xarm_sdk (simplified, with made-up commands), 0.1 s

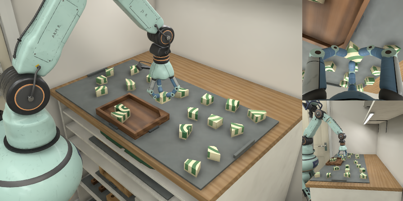R 470 -82 969, 2 -1 -100, 100 -5 2, 32, tips 0 -23 132, 22 12 133, -22 10 133. Base. Camera -277 -825 1592, 58 63 -52, 72 -69 -3
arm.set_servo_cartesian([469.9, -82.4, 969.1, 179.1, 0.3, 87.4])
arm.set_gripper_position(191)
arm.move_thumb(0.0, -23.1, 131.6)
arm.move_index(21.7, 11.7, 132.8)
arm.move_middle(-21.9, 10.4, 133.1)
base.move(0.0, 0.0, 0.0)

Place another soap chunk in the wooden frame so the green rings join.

arm.set_servo_cartesian([433.9, -79.9, 969.1, 179.7, 0.4, 109.1])
arm.set_gripper_position(102)
arm.move_thumb(0.0, -19.1, 129.5)
arm.move_index(9.3, 6.7, 126.0)
arm.move_middle(-7.9, 7.4, 126.0)
base.move(-0.2, 0.1, 0.0)
